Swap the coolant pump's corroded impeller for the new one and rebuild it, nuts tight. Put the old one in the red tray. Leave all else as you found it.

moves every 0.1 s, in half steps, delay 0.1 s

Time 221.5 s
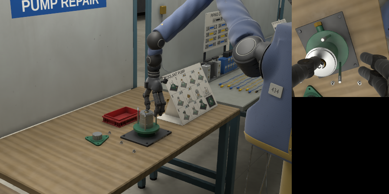C519 R509681728500600501551501414076t500449676i515547678m485548678e589526760

R480504478
R486504478t500507501
R484502488t500509501
R480500504t500510500
R490500530t500509500
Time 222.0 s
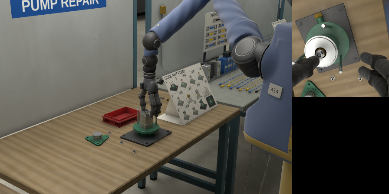C519 R503681726500600501553501415073t500452677i515547678m485548678e584528760

R510498546t500503500
R538496524t500498500
R556496490t500496500
R538496472
R508496474
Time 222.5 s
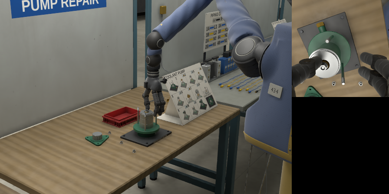C519 R511681730500600500553500415073t500452677i515547678m485548678e589525760

R486498486e482516506
R480500492
R476500488
R476502482
R480502478t500505500
